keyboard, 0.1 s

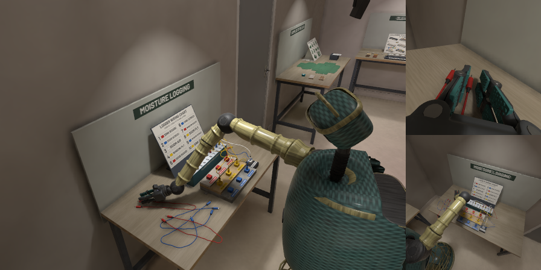R -414 1136 1162, -93 37 3, 4 0 100, 23. Base. Camera 1166, -2 52 86, 100 5 0

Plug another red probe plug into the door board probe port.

> a1 s2 e1
